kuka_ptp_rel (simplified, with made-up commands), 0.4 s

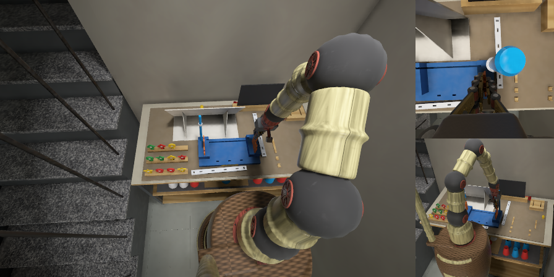R joints 20 10 42 106 17 11 -32, 496 -153 176, 20 -1 -98, -8 -100 0, 5. Torso joints 322. Base. Camera 42 181 1036, 48 -7 -88, -14 -99 0

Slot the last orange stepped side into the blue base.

PTP_REL {A1 0.03, A2 0.50, A3 1.40, A4 -1.02, A5 1.54, A6 -0.84, A7 -1.59}
GRIP(0.0)
